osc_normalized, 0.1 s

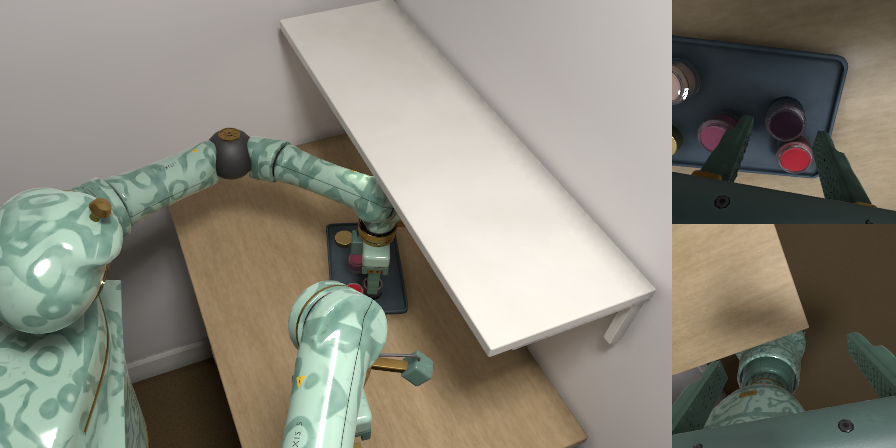R 432 -182 323, 0 0 -100, 0 -100 0, 110. L 609 218 58, -1 1 -100, -30 -96 -1, 55. Base. Camera 348 -500 1033, 17 65 -74, 97 -24 1

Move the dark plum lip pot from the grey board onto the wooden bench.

[0.000, 0.000, 0.000, 0.000, 0.000, 0.000, -1.00, 0.001, -0.006, -0.035, 0.000, -0.001, -0.032, -0.01, 0.000, 0.000, 0.000]
